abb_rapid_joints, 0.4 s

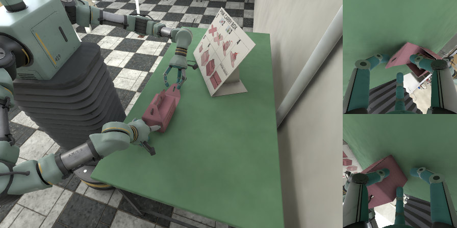R joints 53 60 -66 106 -99 63 0, 480 -207 840, 17 64 -75, -93 -14 -33, 52, tips 0 -34 146, 30 17 147, -30 17 147. L joints 64 28 -64 69 -106 95 -41, 555 77 844, -17 -63 -75, 74 -59 33, 51, tips 0 33 146, 30 -17 147, -29 -16 146. Torso joints 333. Base. Camera 657 -609 1438, -12 64 -76, 99 12 -6
T_ROB_R: MoveAbsJ [53.4,60.4,-65.6,105.7,-99.2,62.8,0.3], vmax, fine, tool0;
T_ROB_R: g_MoveTo 52.5;
T_ROB_R: Set_thumb [0.0,-34.3,146.3];
T_ROB_R: Set_index [29.7,16.9,146.8];
T_ROB_R: Set_middle [-29.7,17.0,146.7];
T_ROB_L: MoveAbsJ [64.1,28.0,-64.0,69.1,-105.9,95.3,-41.3], vmax, fine, tool0;
T_ROB_L: g_MoveTo 51.3;
T_ROB_L: Set_thumb [0.0,33.4,146.1];
T_ROB_L: Set_index [29.7,-17.1,146.9];
T_ROB_L: Set_middle [-28.9,-16.4,146.4];
Set_torso [332.9];
Set_base [0.0,0.0,0.0];

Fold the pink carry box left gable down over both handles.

T_ROB_R: g_MoveTo 52.7;
T_ROB_R: Set_thumb [0.0,-34.4,146.2];
T_ROB_R: Set_index [30.2,17.1,146.5];
T_ROB_R: Set_middle [-29.3,16.9,146.6];
T_ROB_L: MoveAbsJ [69.5,27.1,-63.1,76.2,-106.0,97.9,-31.4], vmax, fine, tool0;
T_ROB_L: Set_thumb [0.0,33.5,146.1];
T_ROB_L: Set_index [29.7,-16.8,146.4];
T_ROB_L: Set_middle [-29.3,-16.4,146.6];
